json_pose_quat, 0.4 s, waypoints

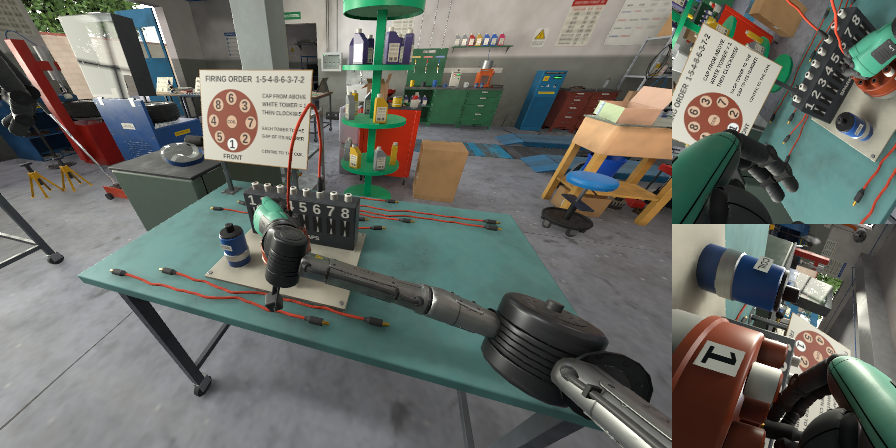R 631 107 944, 88 -32 -35, 38 92 12, 7, tips 7 37 122, 24 58 125, 7 60 126, -10 42 56, -22 42 51. L 457 387 1182, 13 26 -96, -85 53 3, 24, tips 15 -27 124, 24 -66 125, 6 -66 125, -10 -40 66, -22 -39 59. Base. Head 0 22. Camera 188 0 1233, 82 0 -57, 0 -100 0
{"right": {"position": [0.631, 0.107, 0.944], "rotation": [0.566, 0.194, 0.799, -0.061], "gripper": 0.007, "thumb": [0.007, 0.037, 0.122], "index": [0.024, 0.058, 0.125], "middle": [0.007, 0.060, 0.126], "ring": [-0.010, 0.042, 0.056], "little": [-0.022, 0.042, 0.051]}, "left": {"position": [0.457, 0.387, 1.182], "rotation": [0.124, -0.476, 0.866, 0.084], "gripper": 0.024, "thumb": [0.015, -0.027, 0.124], "index": [0.024, -0.066, 0.125], "middle": [0.006, -0.066, 0.125], "ring": [-0.010, -0.040, 0.066], "little": [-0.022, -0.039, 0.059]}, "base": [0.000, 0.000, 0.000], "head": [0.001, 0.385]}

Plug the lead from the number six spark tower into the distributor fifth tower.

{"right": {"position": [0.633, 0.107, 0.942], "rotation": [0.567, 0.193, 0.798, -0.061], "gripper": 0.000, "thumb": [0.020, 0.067, 0.108], "index": [0.021, 0.041, 0.118], "middle": [0.005, 0.042, 0.117], "ring": [-0.010, 0.043, 0.056], "little": [-0.021, 0.041, 0.051]}, "left": {"position": [0.460, 0.387, 1.181], "rotation": [0.123, -0.476, 0.867, 0.085], "little": [-0.021, -0.039, 0.059]}}
